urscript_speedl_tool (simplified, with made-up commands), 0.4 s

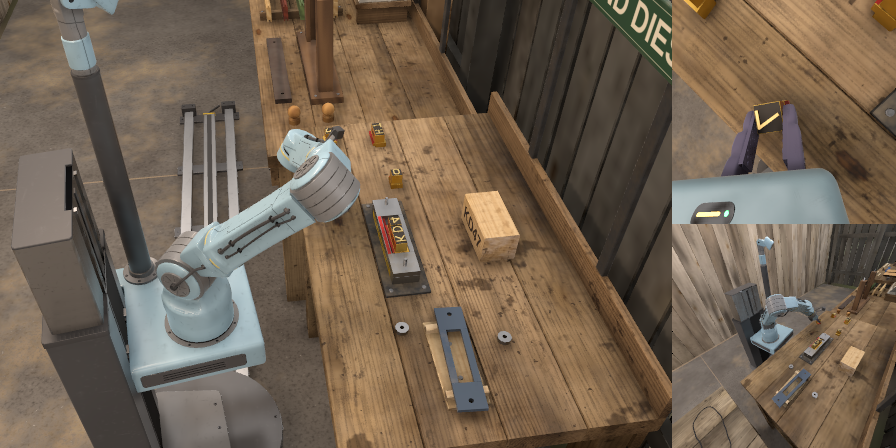R -17 1031 1284, 31 77 56, 88 -1 -47, 26. Base. Camera 1084, 0 68 73, 100 0 0

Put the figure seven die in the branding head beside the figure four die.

speedl(in_tool([0.012, 0.082, -0.050, -0.71, -0.02, 0.87]), a=5)
rq_move(255)
set_base([0.000, 0.000, 0.000])
